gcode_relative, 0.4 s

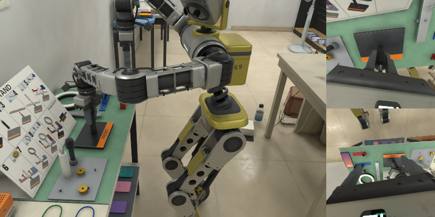R 341 22 1093, 0 0 -100, 0 100 0, 110. L 493 95 883, 0 0 -100, -50 -87 0, 24. Base. Camera 324 1006 1472, -11 -85 -52, -99 12 1

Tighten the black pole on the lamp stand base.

T2 G91 G1 X-0.1 Y0.6 Z0.0 A0.0 B0.0 C0.0 S0.3
